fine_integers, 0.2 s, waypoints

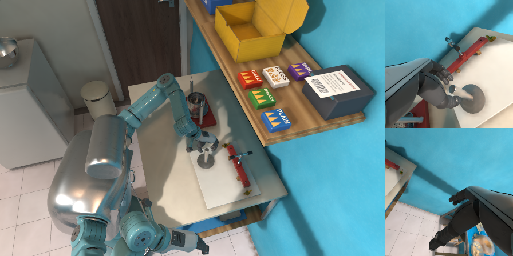R 471 -276 345, 0 0 -100, 100 0 0, 96, tips 15 -12 123, 21 106 124, 4 106 125. L 532 205 130, 0 0 -100, -94 -33 0, 41, tips 15 -19 124, 24 -75 125, 7 -75 125. Base. Camera 503 -443 1144, -4 61 -80, 100 7 1
47125,-27565,34487,-22213,-22196,8,9600,1503,-1201,12308,2122,10562,12425,404,10632,12533,53249,20507,12979,25614,-18116,-36,4138,1496,-1868,12429,2373,-7505,12533,662,-7508,12502,0,0,0

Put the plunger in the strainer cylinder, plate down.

47063,-27525,34581,-22215,-22205,-1,9600,1500,-1198,12309,2123,10560,12426,403,10630,12534,53251,20505,11379,25609,-18122,-6,4190,1450,-1823,12450,2367,-7498,12506,659,-7528,12508,-18,4,0
